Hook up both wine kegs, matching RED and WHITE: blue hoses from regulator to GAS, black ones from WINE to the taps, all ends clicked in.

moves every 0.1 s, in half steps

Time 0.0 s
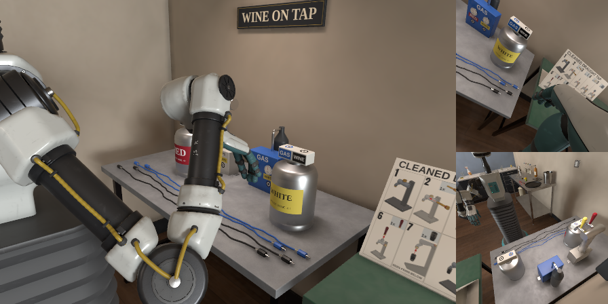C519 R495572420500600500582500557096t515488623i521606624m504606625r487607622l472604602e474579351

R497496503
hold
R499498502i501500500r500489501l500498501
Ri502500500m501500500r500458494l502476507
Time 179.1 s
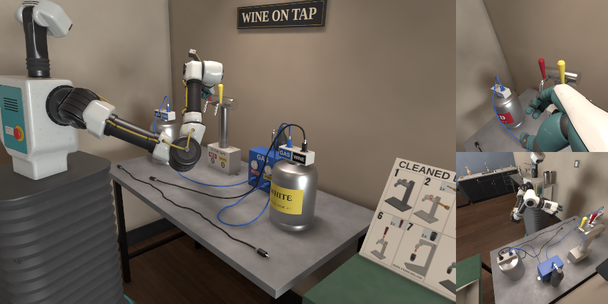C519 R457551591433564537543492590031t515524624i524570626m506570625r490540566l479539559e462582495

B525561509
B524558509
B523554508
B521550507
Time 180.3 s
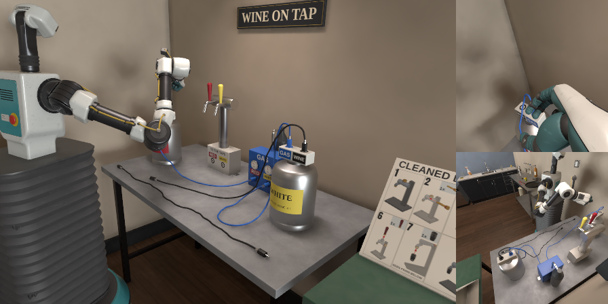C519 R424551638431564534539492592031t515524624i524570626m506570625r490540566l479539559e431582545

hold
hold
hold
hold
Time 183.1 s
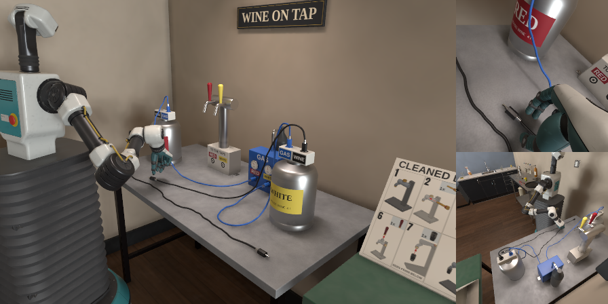C519 R417639601482598500535507593031t515524624i524570626m506570625r490540566l479539559e405599501

R493490499521526478500
R496486499517520486500
R497486500513516490500
R499490502
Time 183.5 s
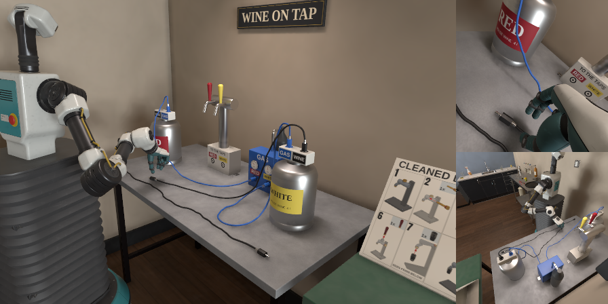C519 R417636601492599513547492588031t515524624i524570626m506570625r490540566l479539559e396602495

R499496502503504497500
hold
hold
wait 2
R499500504
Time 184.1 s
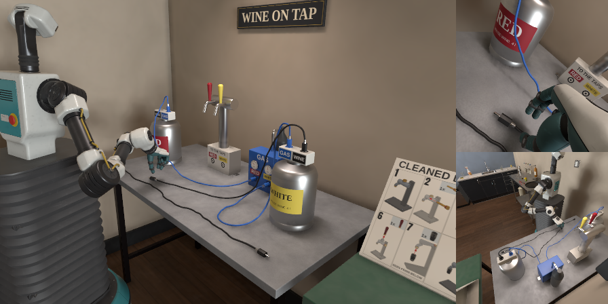C519 R417636601493599514548491587031t515524624i524570626m506570625r490540566l479539559e394603495

R500500506
R499500504
hold
R497498503
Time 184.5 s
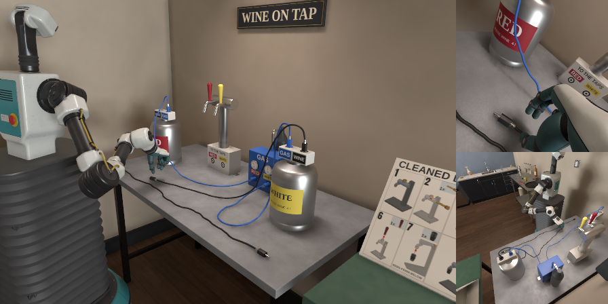C519 R418637601493599514548491587031t515524624i524570626m506570625r490540566l479539559e393604496

hold
R495504506500502500500
R490518512500504500500
R483528520500508500500
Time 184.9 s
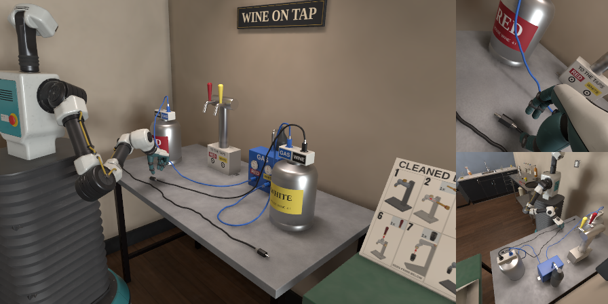C519 R417638602493599514549491587031t515524624i524570626m506570625r490540566l479539559e387610499

R479536522500508500500
R480544520498508499500
R486544517
R491536511
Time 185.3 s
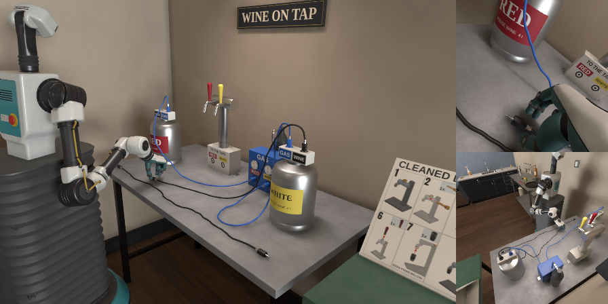C519 R413647606494599514554492584031t515524624i524570626m506570625r490540566l479539559e366624512

R495522506
R497510503
hold
hold
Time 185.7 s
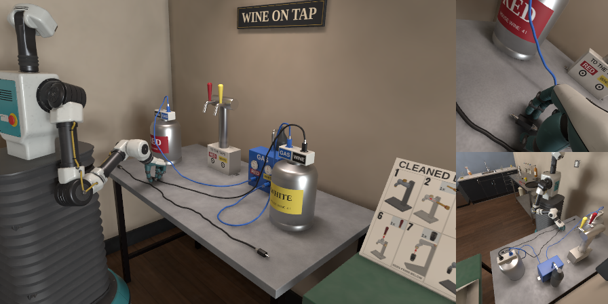C519 R413650607494599514554492584031t514524624i524570626m506570625r490540566l479539559e363625514

R500502500499502502500t501502500i500498500m500499500
Rt501506499i500496499m500496499r500500499l500500499
Rt501511497i499493498m500494498r500500497l501500497
Rt501515496i499492498m500493497
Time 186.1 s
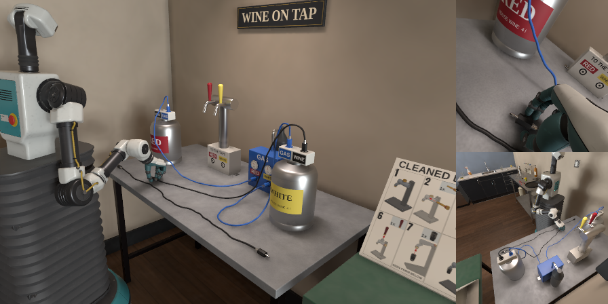C519 R413650607493599513554493584022t515529623i523566625m506566624r490540565l479539558e363625514

Rt501512497m500494498r500500497l501501497
Ri500496499r500500497l501501497
Ri500494499
Rt501507499i499493499m500497500r500500497l500500498
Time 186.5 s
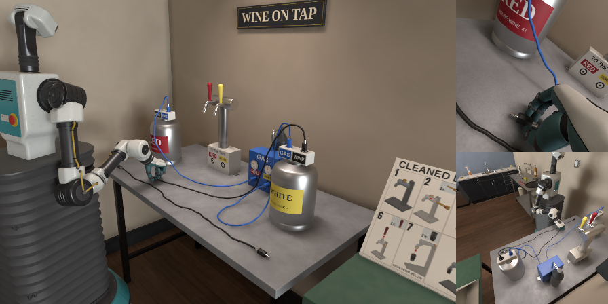C519 R413651607493599513554493584012t515535622i523563624m506562623r490540561l479540555e363625514

Rt501503500i499495499m500499501l500500498
Rt501504500i499495499r500501497l500500498
Rt501506499i500494499m500498500l500501498
R499494502
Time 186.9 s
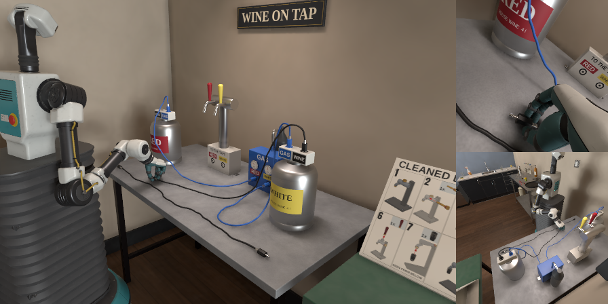C519 R413650607493599513554492584012t515534623i523562625m506561624r490541558l479540552e363625514

R499474502t501507498r499501499
R500450503500502500500t501508498i499494499m500497500l500501499
R509426505499512502500i499494498m500497499r500501499
R521414510496522502500t502509497i498493498r500501499
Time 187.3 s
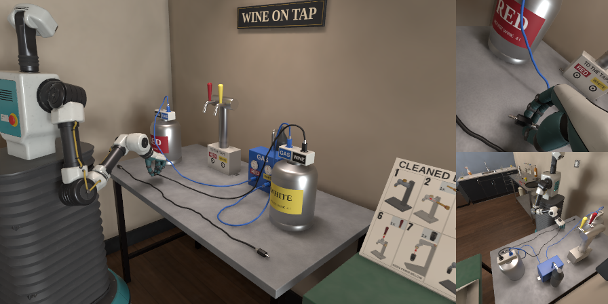C519 R414641607493599513557493582011t515535624i524561625m507560625r490542557l478542551e367625516

R535422514493536502500t502510497i498492498m499496499
R545436515492548504500t502511497r500501499
R551446511495554503500t503513496i499491497m500495498
R556448508497556500500t503514496
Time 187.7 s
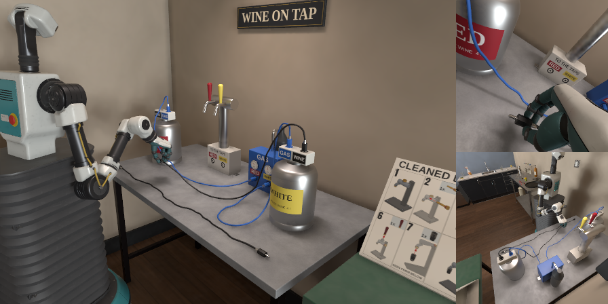C519 R423627610495599512580497560011t515535624i523561626m506559625r490543556l478542551e371628536

R561456505500556497500i499490497m500494498
R567464504501556493500t503515495
R570470504501556493500
R571478505501556493500t501515495m499493497
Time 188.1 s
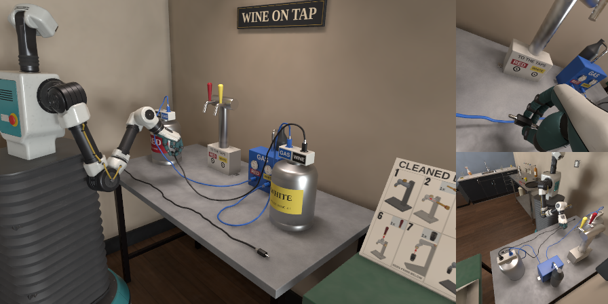C519 R437620611502599513597495523010t515535624i524561626m506559625r490543556l478542551e376627551

R576492504499556492500
R577508502496556492500
R577522502496556492500
R574532505496556492500
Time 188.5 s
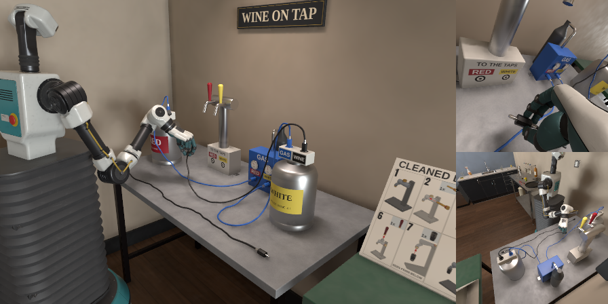C519 R454621611512599509598490482010t515535624i524561626m506559625r490543556l478542551e383623561

R569542506496556492500
R559550508498554493500
R548552509501552496500
R536550510504552498500
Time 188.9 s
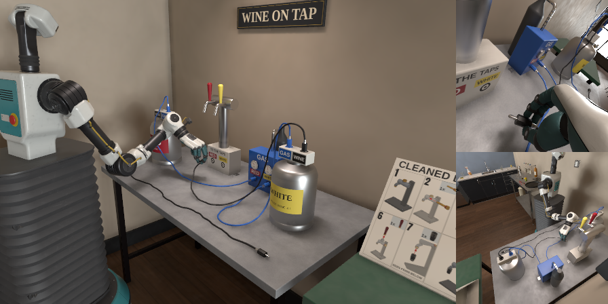C519 R468632613518598502583486446010t515535624i524560626m506559625r490543556l478542551e389618570

R525538508504546501500
R517526504506538502500
R512514502506530502500
R507508501506524502500
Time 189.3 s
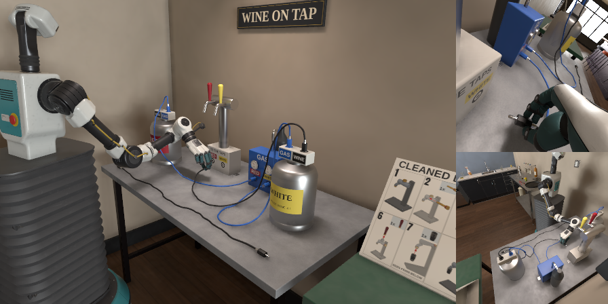C519 R473639614517599500564489424010t515535624i524560626m506559625r490543556l478542551e393612577

hold
hold
R496496499500500500500
hold
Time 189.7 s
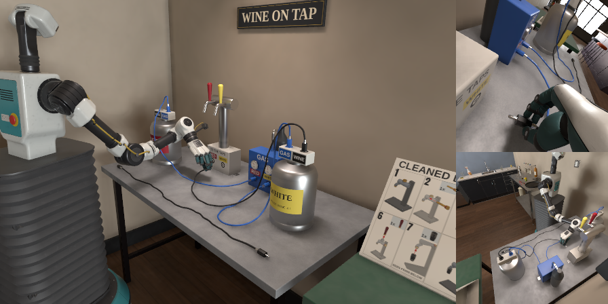C519 R473640614516599501559491420010t515535624i524560626m506559625r490543556l478542551e394611579

R500498503
R515500513500504497500
R529502525498510496500
R535502530497510495500
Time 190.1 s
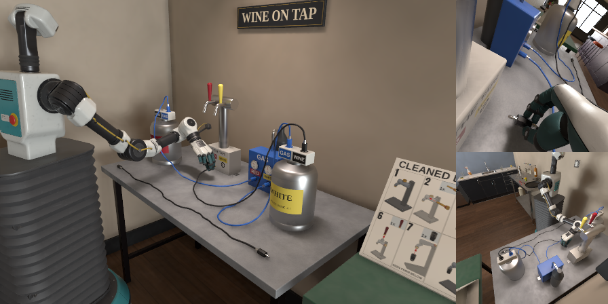C519 R478641618518598499556489418010t515535624i524560626m506559625r490543556l478542551e396607583

R534502528498508496500
R527498523
R519494518500502497500
R509494511
